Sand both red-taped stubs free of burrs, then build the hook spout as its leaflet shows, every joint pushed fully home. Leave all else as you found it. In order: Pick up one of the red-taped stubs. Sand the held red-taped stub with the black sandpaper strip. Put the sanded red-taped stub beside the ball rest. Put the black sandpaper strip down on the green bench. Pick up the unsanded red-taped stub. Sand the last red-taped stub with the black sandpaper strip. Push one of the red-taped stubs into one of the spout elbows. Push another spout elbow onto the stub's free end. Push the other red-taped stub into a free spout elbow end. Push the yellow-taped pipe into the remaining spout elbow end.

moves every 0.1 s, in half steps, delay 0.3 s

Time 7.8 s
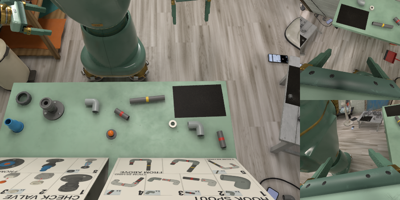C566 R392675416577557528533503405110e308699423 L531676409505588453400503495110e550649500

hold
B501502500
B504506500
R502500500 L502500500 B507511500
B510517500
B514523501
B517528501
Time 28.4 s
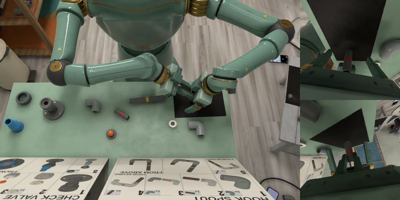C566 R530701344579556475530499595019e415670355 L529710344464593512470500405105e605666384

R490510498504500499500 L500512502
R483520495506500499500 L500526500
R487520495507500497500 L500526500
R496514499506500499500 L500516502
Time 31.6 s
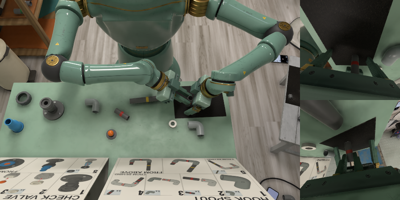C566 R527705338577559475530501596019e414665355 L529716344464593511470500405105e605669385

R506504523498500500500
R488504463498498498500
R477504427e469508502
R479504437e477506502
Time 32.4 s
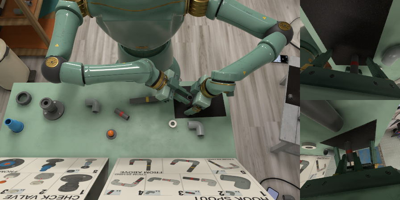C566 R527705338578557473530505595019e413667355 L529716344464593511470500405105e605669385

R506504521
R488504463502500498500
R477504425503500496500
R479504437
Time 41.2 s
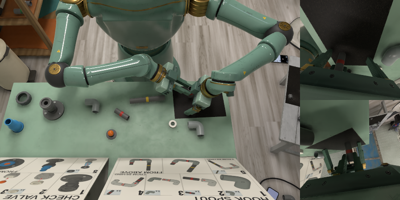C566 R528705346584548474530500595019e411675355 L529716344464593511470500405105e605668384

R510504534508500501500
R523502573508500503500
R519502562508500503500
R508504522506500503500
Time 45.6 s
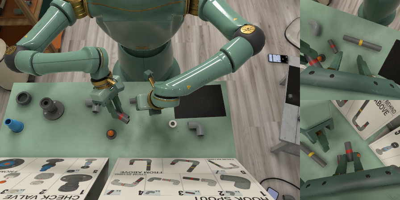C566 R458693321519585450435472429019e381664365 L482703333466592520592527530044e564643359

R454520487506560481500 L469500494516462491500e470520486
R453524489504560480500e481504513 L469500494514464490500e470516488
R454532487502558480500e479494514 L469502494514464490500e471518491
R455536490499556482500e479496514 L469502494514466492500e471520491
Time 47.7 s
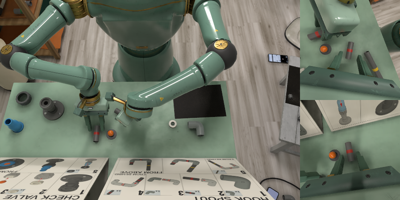C566 R438712315498585447400500503037e373669371 L465709329467591523557500582044e546653353

L502504502500500500460
L502500502500500500471
hold
hold
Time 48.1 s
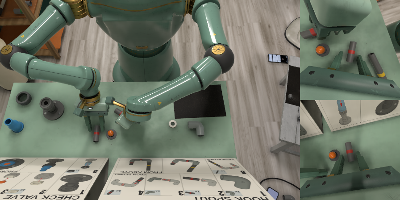C566 R438712315498585447400500503037e373669371 L464714329467591523556500583020e546655352

hold
L500488500
L504476503498502502500
L515458505493512507500
L529444507489522514500
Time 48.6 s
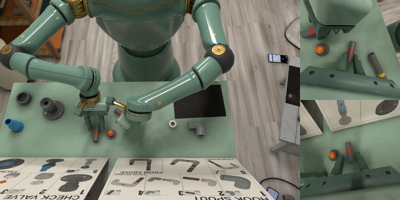C566 R438712315498585447400500503037e373669371 L464714329466591523556500583019e546655352

L541442510484532521500
L548450513479540525500
L552460514473544527500
L556464514470546529500
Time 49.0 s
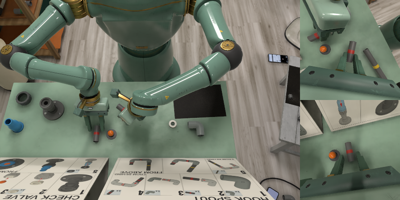C566 R438712315499585447400500503037e373669371 L471702330460589520569515570019e555652354

L560470515468550531500
R502496502 L562474516464550530500
R500488502 L564480516460550531500
R502476502500500500507 L566482516456550530500
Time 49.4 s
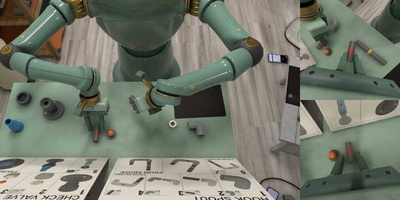C566 R438712315499585447400500503037e373669371 L482696333449584516581541542019e573657359

R509464504502496502500 L566486516454550530500
R525456507504490503520 L564490516452548528500
R558466517509476508500 L566492516448546527500
R593482527512460510517 L566494516448544527500
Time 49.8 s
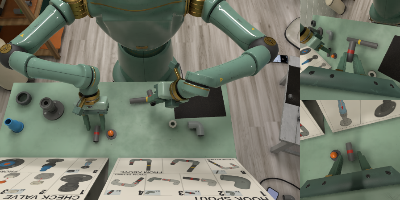C566 R439707315499585448400500502044e373667370 L495692335436576511576565496019e590667369

R615492536516450513500 L565498514447542525500
R623494537516444511515 L561502513447538525500
R629496540515438509500 L560504515447534523500
R633500541513436508509 L558504515447532521500e540510570
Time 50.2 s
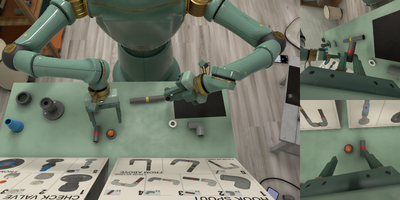C566 R457703320506589455403494476081e385661363 L509691338425566506554566449019e603676382

R637502542513434506500 L555506512448530517500
R635502541512434502500 L553510512450526515500
R633504541510434500500 L549512511454522516500
R631506540507436497500 L545514512457520514500
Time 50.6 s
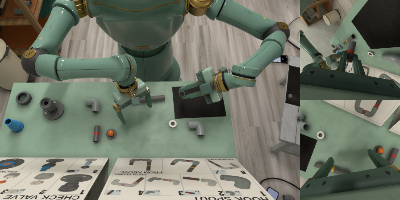C566 R485703328516594470425493435105e405659356 L522692341417555501530546416019e611679397

R627508540505440495500 L539518509461516511500
R619510538503442492500 L535520509466514510500
R610514534502446490500 L529520507472512507500
R598516530502454490500 L524518504477508506500
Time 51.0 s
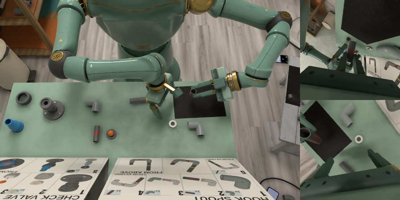C566 R512704336527595487462498407105e427660355 L532696343411546497513519403019e616678408

R579516523501464492500 L516516503483506505500
R560516517499472492500 L511512504489504502500e502504511
R541514512499482494500 L506506503e499510504
R525510507499490496500 L502502502498500500500
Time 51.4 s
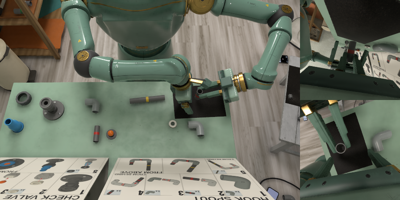C566 R533707343534594499496501400105e444664358 L537700344409541495506502400019e617676413

R513506505498494498500
hold
R500500500
hold
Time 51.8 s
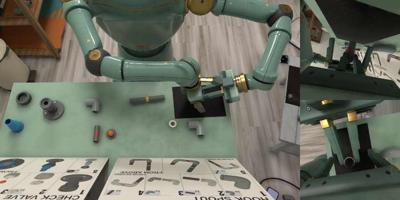C566 R539710344537593502506500400105e450666360 L538701344409541495506500400019e617677414

hold
R500514500 L505514507496500499500
R500528502 L512528512494500501500e503502517
R500528502 L510526510494500501500
R500518502 L503518505494500499500
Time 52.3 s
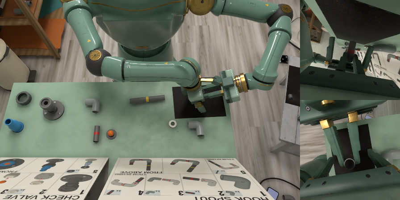C566 R540710344537593502506500400105e450667360 L538701344409541495506500400019e617677415

L500506502
R500508500
L500502502
hold
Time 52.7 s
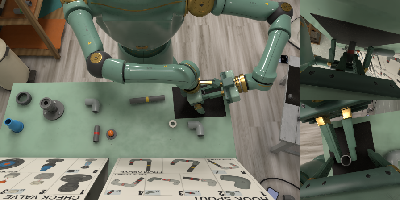C566 R539715344538593503506500400105e449669360 L540706346409540492506495400019e618677417

L499502504
L499504514
L497504526
R500506500 L498504534
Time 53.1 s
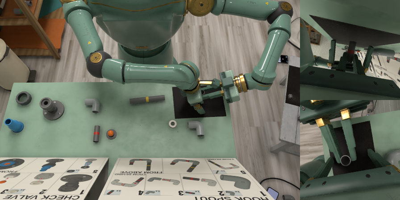C566 R539715344538593503506501400105e449669360 L540706346409540492506495400019e618677417

L496506532e502504523
L496506520503502496500e500512512
L500506502e498514498
L503506482e495522483
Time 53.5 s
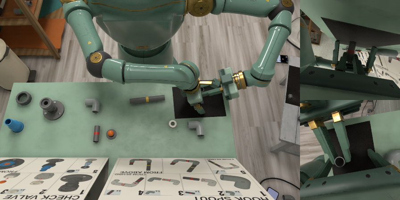C566 R539715344538593503506501400105e449669360 L540706350409540491507494400019e619675421

L504504468501502496500e490546476
L503504464e485558471
L501504462e482556466
L503504460e480546464
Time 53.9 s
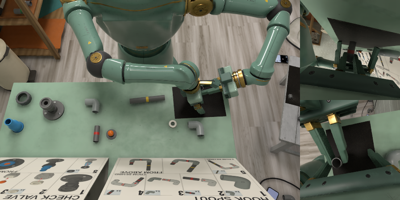C566 R540715344538593503506501400105e449669360 L540706348409541492506495400019e617681419

L500504467501498496500
L499504486501498494500
L497506514
L498506544503500496500
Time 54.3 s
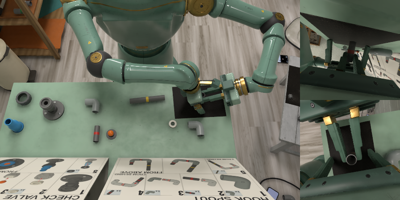C566 R539715344538593503506501400105e449669360 L540706341409541493505495400019e614690412

L496506564
L492506564505502497500
L493506539507504497500
L498506510
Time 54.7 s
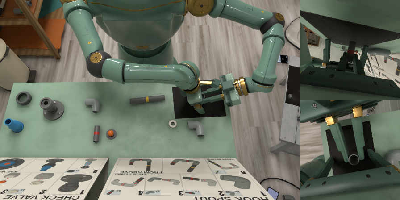C566 R539715344538593503506501400105e449669360 L540706345410543491507495400019e617683418

L505504472505502497500
L506504446e474592454
L502504435e466584441
L499504453502500498500
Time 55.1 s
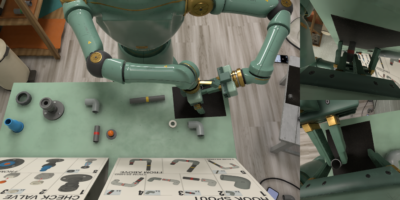C566 R539715344538593503506501400105e449669360 L539706350410544493506497400019e617681419

L498504479504498499500
L498504522
L497504558502500498500
L495504572502500498500
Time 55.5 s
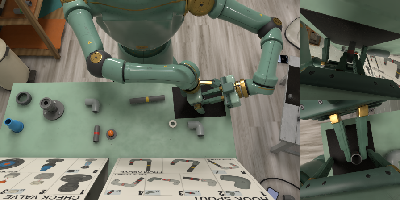C566 R539715344537593503506501400105e449669360 L540706340411544495505500400019e612693410

L493504550506502499500
L497504514
L504504466504502501500
L507504430
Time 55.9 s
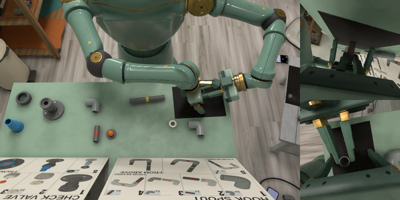C566 R539715344537593503506501400105e449669360 L539706350411545494507501400019e617682420

L504504432502500500500
L499504461502498500500
L498504510502498500500
L497504560502498502500
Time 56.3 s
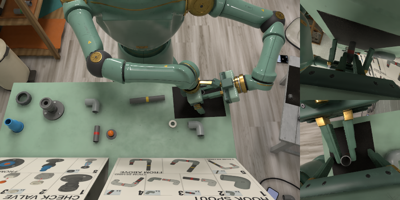C566 R539715344537593503506501400105e449669360 L540706342410544497505504400019e613692410

L496504579502500502500
L494504552
L499504504502502502500e496514499
L507504452e475570461
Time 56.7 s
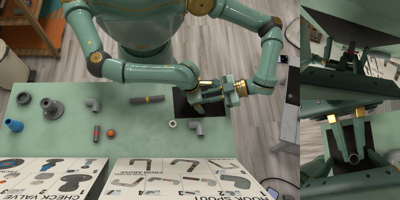C566 R539715344537593503506501400105e449669360 L540706347409542495507504400019e616685418

L509504420500500502500
L503504438500500502500
L500504478
L499504526498498500500
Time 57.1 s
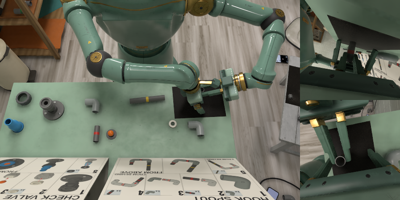C566 R539715344537593503506501400105e449669360 L540706345408540497505505400019e613694412

L496504564498498502500
L495504572500500502500
L496504546e512480537
L502504502500502500500e494518499
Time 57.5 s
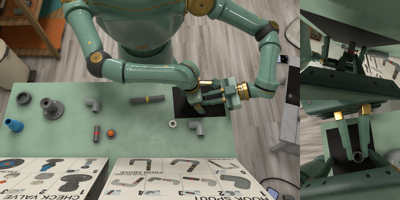C566 R539715344538593503506501400105e449669360 L540706343408538496506504400019e614692416

L507504452498502502500e479546460
L506504422
L503504440498500500500
L501504482496498499500
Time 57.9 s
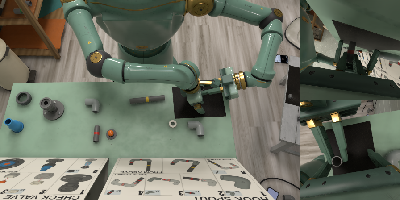C566 R539715344538593503506501400105e449669360 L540706349407536496506503400019e614694417

L499504536496498499500
L494504574e526468570
L493504570498500498500e517482564
L497504538498502498500e502504533
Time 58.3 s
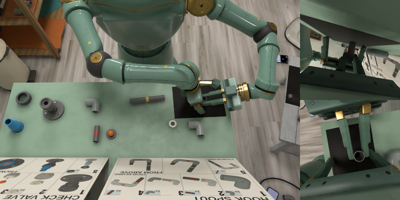C566 R539715344537593503506501400105e449669360 L541706341406535495506502400019e612696414

L501504486498502498500e493516484
L505504438498502498500
L506504426496500497500
L504504454
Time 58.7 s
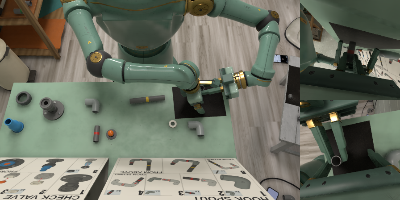C566 R539715344538593503506501400105e449669360 L540706351407535494507499400019e614696421

L499504504496498497500
L495504560e518484558
L493504580499500496500e515492574
L494504556499502494500
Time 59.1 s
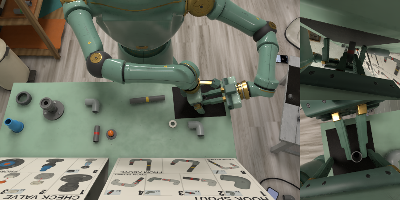C566 R539715344537593503506501400105e449669360 L541706340407536494506497400019e611698414

L497504504
L504504448501502496500e484520444
L506504422e474530422
L502504443499500494500e482518446
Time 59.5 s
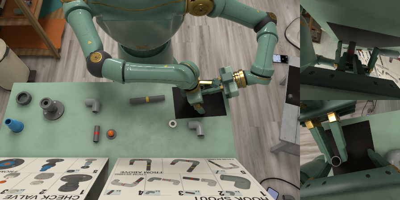C566 R539715345538593503506501400105e449669360 L540706351408538492507495400019e613697422

L499504486
L497504526499498494500
L496504542
L496504532
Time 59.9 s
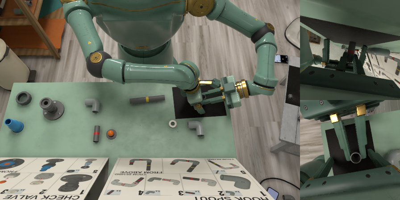C566 R539715344537593503506501400105e449669360 L540706340408540493505495400019e610701412

hold
hold
hold
R500488498 L500494502
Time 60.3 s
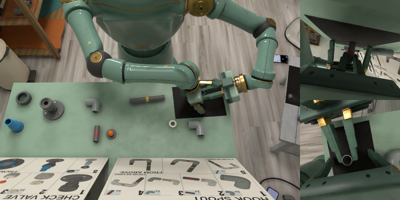C566 R539715344537593503506501400105e449669360 L540706346409541492507494400019e612699417

R492472499498500502490 L500482502
R455458500498500510481e469472490 L500458502
R409458499499502518471 L499442504
R382466499500502524500 L498458502
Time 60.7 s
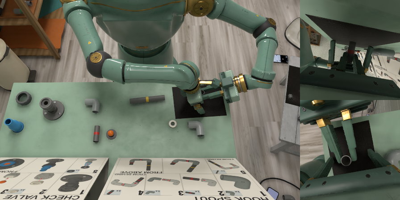C566 R539713344537593503506500400105e449667360 L540706346409541492506495400019e612698417

R372478499501502527489
R368486500503504529500 L500498500
R366488500502504531489
R366490500500502531500
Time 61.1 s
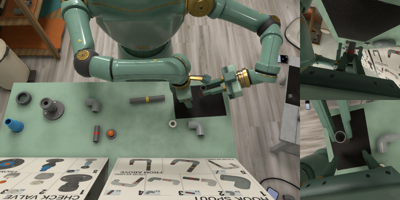C566 R521705344525597501505500400063e434659356 L540697346409542492506495400019e614694415

R366492500500502531500
R364496501500504531500
R365496502500504531500e430466516
R365496502500502533500e434470518
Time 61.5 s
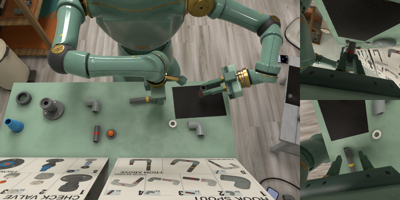C566 R493703344506600501503501400052e417650356 L540697346409541493506495400019e614694415

R366496500500502531500
R366498500500504531500
R368500500500504531500
R384500501499502526500
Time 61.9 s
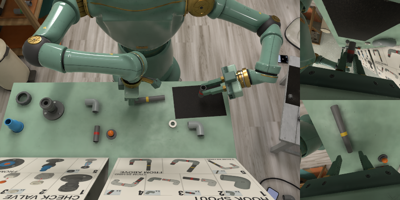C566 R466703345485599501501501400052e402644360 L540697346409541493506495400019e613694415

R400502502500502522500
R424502502501502518500
R445502500500502512500
R467502500499500508500
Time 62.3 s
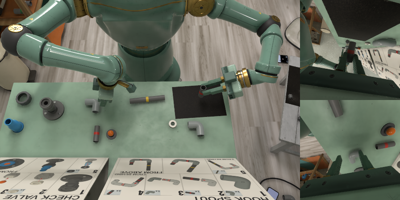C566 R440703344467594501499500400052e390638367 L540697346409541493506495400019e613694415

R484502501
hold
hold
hold
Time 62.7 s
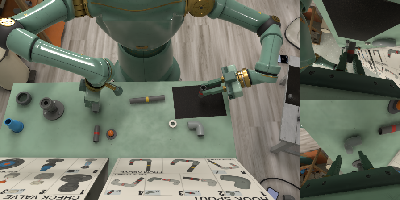C566 R430704345460592501498500400052e387637369 L540697346409541493506495400019e614694415

R493516503500502500500
R487536504
R489546504500502500500
R493540503500502500500
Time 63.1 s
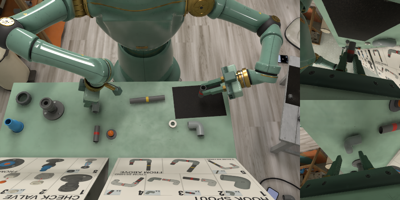C566 R429706345459591501497500400052e386638369 L540697346409541493506495400019e613694415

R498528502
R500516502500500500460
R500506500500500500460
R500500500500500500460
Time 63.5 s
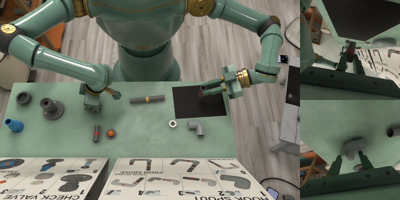C566 R428714345459591502496500400052e385643367 L540697346409541493506495400019e614694415

R500498500500500500490
R500498502500500500490
R500498502500500500490
hold
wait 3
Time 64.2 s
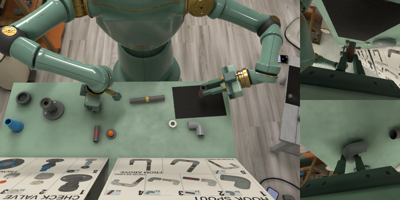C566 R428714345459591502496500400026e386643367 L540697346409541493506495400019e614694415

R502482500498504498500 L489494504489506494500
R506466501495512495500 L477490506474512489500
R514462503489530492500 L464488510458518484500
R524468502486548487500 L457490510451522481500
R528476501484556485500 L456492508447526478500
R528482503486558485500 L456494508447528478500
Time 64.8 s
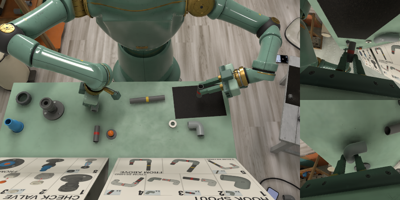C566 R429709345462593502486497401026e385642368 L535696347412546492497478402019e612695413

R528486503486558485500 L455496510449530478500
R528488503488558486500 L455498510449532478500
R528490503490558486500 L456498508451532477500
R528492503492558486500 L458500508451534477500
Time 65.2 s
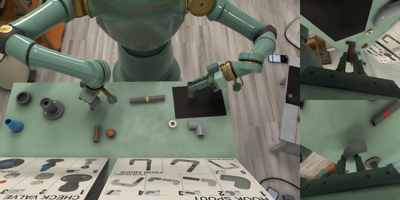C566 R435705345474596506446491416026e383645368 L526694348418557490472446420019e608699404

R526494501494558487500 L458500508453536477500
R526494501496558487500 L458502508456536476500
R526494503498558487500e495536495 L456502508456538476500
R528494505500558488500 L457502510458540476500
